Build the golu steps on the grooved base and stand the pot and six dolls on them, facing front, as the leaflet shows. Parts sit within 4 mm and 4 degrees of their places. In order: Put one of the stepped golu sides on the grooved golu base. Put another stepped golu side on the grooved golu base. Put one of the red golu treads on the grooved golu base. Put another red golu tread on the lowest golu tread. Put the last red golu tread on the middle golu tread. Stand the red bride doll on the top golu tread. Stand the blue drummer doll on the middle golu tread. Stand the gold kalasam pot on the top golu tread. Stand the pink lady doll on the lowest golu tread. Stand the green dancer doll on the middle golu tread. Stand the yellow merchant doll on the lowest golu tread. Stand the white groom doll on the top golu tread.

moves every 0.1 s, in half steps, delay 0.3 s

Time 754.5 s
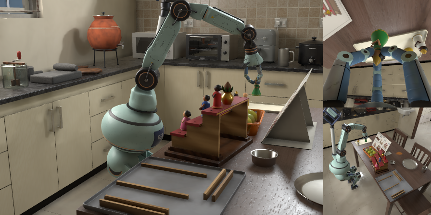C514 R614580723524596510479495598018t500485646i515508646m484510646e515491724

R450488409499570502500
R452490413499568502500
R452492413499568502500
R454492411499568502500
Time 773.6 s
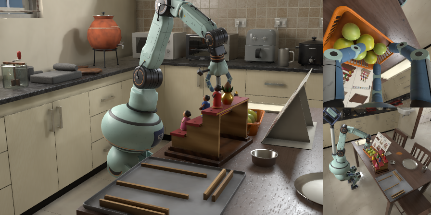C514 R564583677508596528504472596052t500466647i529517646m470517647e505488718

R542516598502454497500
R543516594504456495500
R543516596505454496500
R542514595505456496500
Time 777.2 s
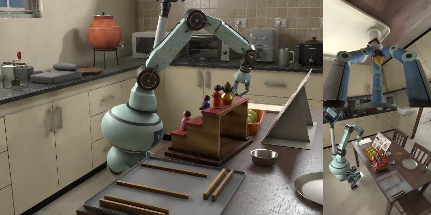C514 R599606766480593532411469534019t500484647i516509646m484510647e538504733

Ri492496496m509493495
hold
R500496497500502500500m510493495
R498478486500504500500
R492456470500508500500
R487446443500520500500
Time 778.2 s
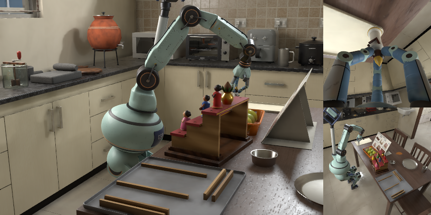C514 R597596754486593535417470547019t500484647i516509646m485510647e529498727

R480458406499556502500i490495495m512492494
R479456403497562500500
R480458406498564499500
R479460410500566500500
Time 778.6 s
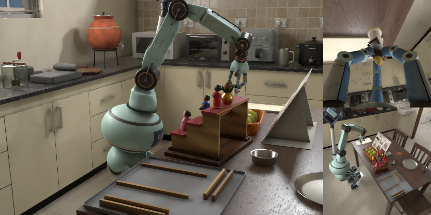C514 R593587734501592538443469576018t500484647i515509646m485509647e515491723

R479460410499568502500
R483462415497566500500
R483462415497568500500
R483464418499566502500
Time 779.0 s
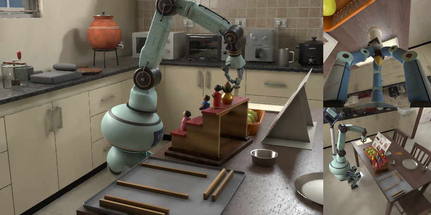C514 R589578713519592533486469594018t500484647i515509646m485509647e503486724

R482462417499568502500
R485464419497568500500
R484464421497568500500
R485464419500570500500
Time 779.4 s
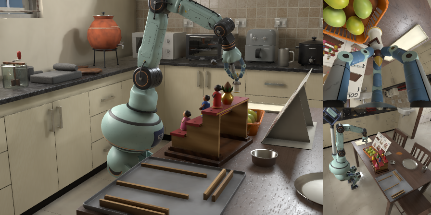C514 R585569695532593519535470589018t500484647i515509646m485509647e495484727

R485464419500568500500
R485462419497568500500
R485462419497566500500
R484464417499566502500
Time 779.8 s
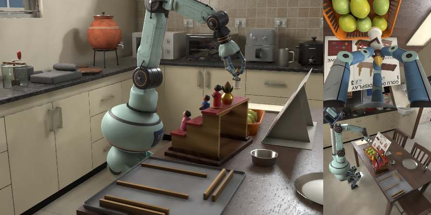C514 R581561676537593500575470559018t500484647i515509646m485509647e493484730

R484466411499568502500
R484472407499568502500
R484482404497566500500
R483492398497564500500
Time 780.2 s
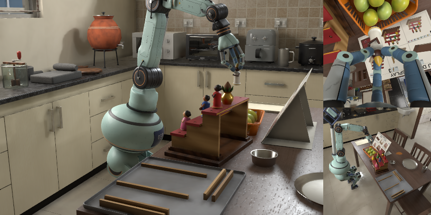C514 R577553657532593482594471515018t500484647i515509646m485509647e495484728

R483500398500562500500
R485506399500556500500
R483512398499552502500i490496496m512491494
R482516403497544500500
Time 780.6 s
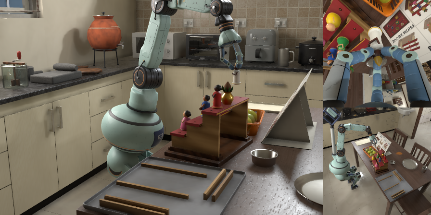C514 R573551635520593469590471469018t500484647i515509646m485509647e503487719

R485518409497538500500
R489524435497526500500
R494528461497514500500
R497518483
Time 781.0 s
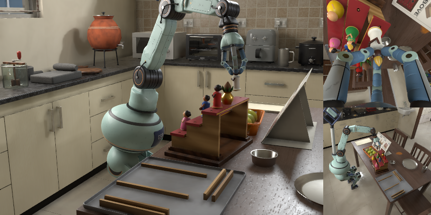C514 R569554614507593465574471439018t500484647i515509646m484509647e512494705

hold
R500500500500500500500
hold
hold
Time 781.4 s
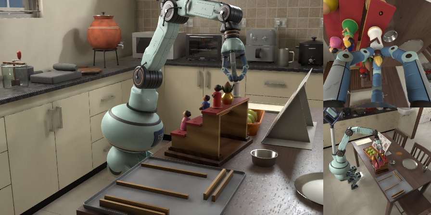C514 R568558608505593463570471435018t500484647i515509646m484509647e514496701

hold
R503504502498498503500
R506508502495498506500
R506510502495498506500
R504510501
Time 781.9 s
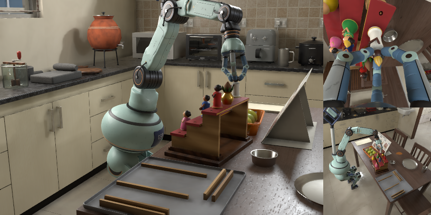C514 R568558608505593463570471435018t500484647i515509646m484509647e514496701

R502508501
R500506500
R500504500
R499504502t499509496i492495496m513492493
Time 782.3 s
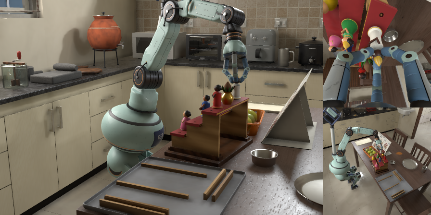C514 R569560608502592461572472437018t500484647i515509646m484509647e515496701

R500500500
hold
hold
hold
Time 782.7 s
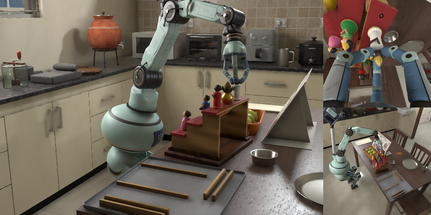C514 R569560609502592461572472437018t500485647i515509646m484509647e515496701

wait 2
Rt499507497i493496497m510493495
R499500502t500503499i497498499m504497498
Rt500499500i501500500m499500500
Rt500497500i503501500m498501500
Rt500495500i504502500m496502500
Rt500491500i508505500m493504499
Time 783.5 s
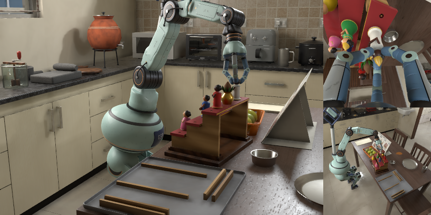C514 R569560609502592461572472437020t500484647i516509646m483510648e515496702

Ri505503500m495503499
Ri502502500
Rt500499500
Rm500499500
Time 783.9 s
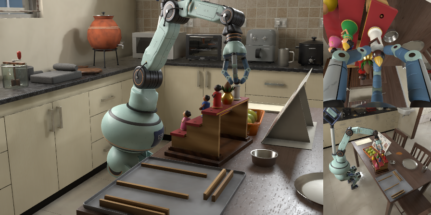C514 R569560609502592461572472437035t500475647i522513646m478513647e515496701

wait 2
R499478504t500490499i510505500m491505500
R496452512t500483499i515508500m486509500
R486436522504498495500t500485500
R479432529508496489500t500492500
R469434532512496484500i503502500m497502500
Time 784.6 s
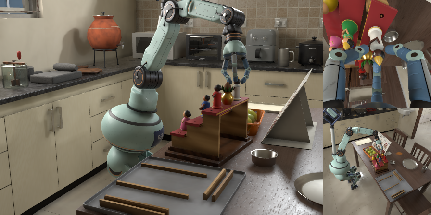C514 R569557609502592461572472437046t500468647i527515646m473515647e514495703

R467438535514496481500
R471446533511496481500
R477458525508498486500
R488478513505498494500
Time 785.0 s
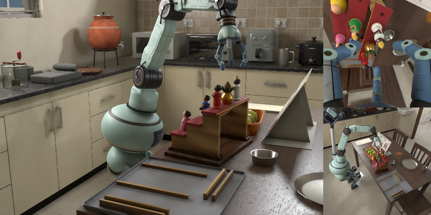C514 R564543616512594467571469437069t500457646i537521646m463521647e507490709

hold
R501500498502500501500
hold
hold
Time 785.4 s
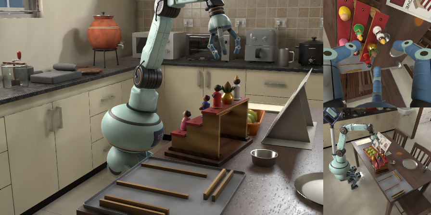C514 R560535621520594472569466437070t500457646i537521646m463521647e504489713

hold
hold
hold
hold
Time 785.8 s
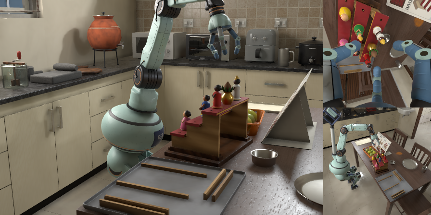C514 R560535621520594472569467436070t500457646i537521646m463521647e504489712

hold
hold
hold
hold
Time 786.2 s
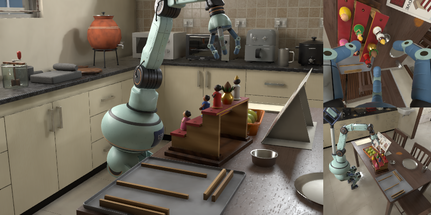C514 R560535621520594472569467436070t500457646i537521646m463521647e504489712

hold
hold
hold
hold
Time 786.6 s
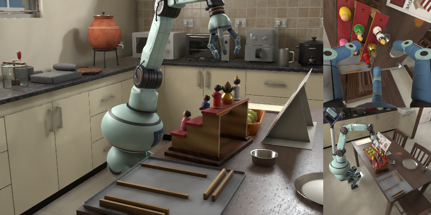C514 R560535621520594472569467436070t500457646i537521646m463521647e504489712

done
